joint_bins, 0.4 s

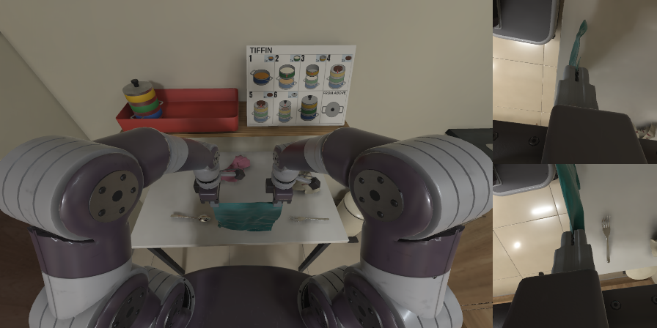R joints -17 -4 22 117 0 45 -73, 336 -104 289, 0 0 -100, 100 0 0, 2. L joints -17 -4 22 117 0 46 107, 334 105 290, -1 0 -100, 100 0 -1, 2. Torso joints 708. Base. Head 0 48. Camera 20 0 832, 67 0 -74, 0 -100 0

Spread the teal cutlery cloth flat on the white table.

128 128 128 128 128 128 128 0 128 128 128 128 128 128 128 0 128 128 128 128 128 128
